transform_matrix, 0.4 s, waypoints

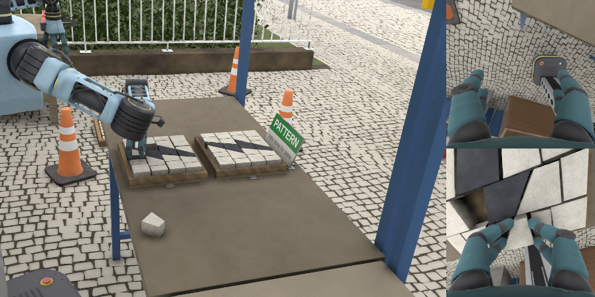R 379 -186 903, 0 0 -100, -60 -80 0, 19, tips 19 -17 130, 19 18 130, -19 29 131, -19 -31 131. L 352 404 1090, 0 0 -100, 0 -100 0, 112, tips 19 66 131, 19 -66 131, -19 -66 131, -19 66 131. Base. Camera -347 -1484 1646, 58 69 -44, 78 -62 7
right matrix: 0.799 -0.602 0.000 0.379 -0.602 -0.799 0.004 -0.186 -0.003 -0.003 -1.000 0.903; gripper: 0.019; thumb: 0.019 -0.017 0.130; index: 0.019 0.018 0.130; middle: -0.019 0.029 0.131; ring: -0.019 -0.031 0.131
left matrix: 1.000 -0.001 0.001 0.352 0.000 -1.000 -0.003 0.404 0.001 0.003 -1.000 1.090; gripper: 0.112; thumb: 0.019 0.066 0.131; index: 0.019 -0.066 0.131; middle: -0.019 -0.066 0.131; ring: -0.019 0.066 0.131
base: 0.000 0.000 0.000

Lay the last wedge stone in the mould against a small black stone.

right matrix: 0.804 -0.595 -0.001 0.379 -0.595 -0.804 0.004 -0.186 -0.003 -0.002 -1.000 0.903; gripper: 0.024; thumb: 0.019 -0.020 0.130; index: 0.019 0.022 0.130; middle: -0.019 0.033 0.131; ring: -0.019 -0.035 0.131
left matrix: 1.000 0.000 0.001 0.352 0.000 -1.000 -0.002 0.405 0.001 0.002 -1.000 1.090
